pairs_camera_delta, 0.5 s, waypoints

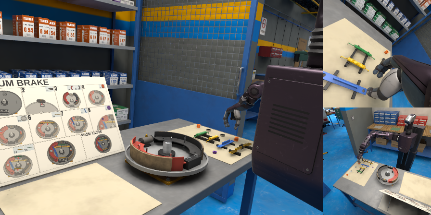R 312 82 1126, -7 98 18, -56 -19 81, 32, tips 13 17 104, 20 62 106, 5 62 105, -8 34 56, -18 32 50. Base. Camera 378, 8 -97 -22

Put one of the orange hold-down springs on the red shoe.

position x=+43 y=+14 z=+45 rotation rx=+3.3 ry=-12.7 rz=-1.9 grip=+1 thumb thumb_x=+0 thumb_y=+0 thumb_z=+0 index index_x=+0 index_y=+0 index_z=+0 middle middle_x=+0 middle_y=+0 middle_z=+0 ring ring_x=+0 ring_y=+0 ring_z=+0 little little_x=+1 little_y=+0 little_z=-1 | base forward=+0 left=+0 turn_left=+0.0
